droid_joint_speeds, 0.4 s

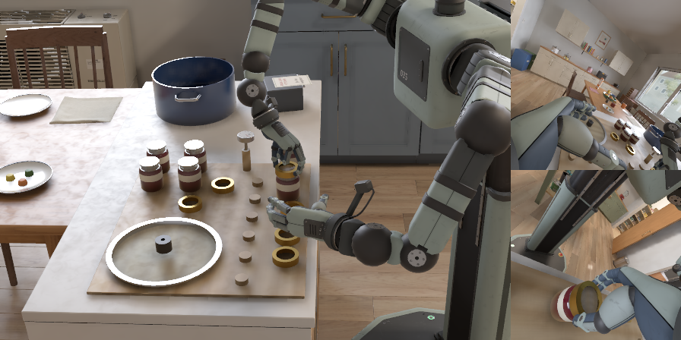R joints 121 21 17 108 -4 -37 -132, 382 -132 893, 6 3 -100, -61 79 -1, 50, tips 14 8 105, 20 71 105, 6 70 105, -9 37 47. L joints 115 56 2 86 -70 -33 11, 483 266 1052, -17 -98 -14, -99 17 -1, 81, tips 13 10 103, 18 -89 104, 3 -89 105, -11 -90 102. Torso joints 772. Base. Camera 847 1395 1792, -21 -84 -49, -96 27 -5

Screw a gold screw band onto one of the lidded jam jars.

[-0.04, 0.14, 0.01, 0.09, -0.01, 0.25, 0.21, 0.56, 0.000, 0.000, 0.000, 0.000, 0.000, 0.000, 0.000, 0.000, 0.000, 0.000, 0.000, 0.000, 0.02, -0.01, -0.01, 0.02, 0.01, 0.01, -0.01, 0.04, 0.000, -0.016, 0.003, 0.000, 0.012, 0.002, 0.000, 0.010, 0.000, 0.000, 0.013, 0.000, 0.000, 0.000, 0.000, 0.000]
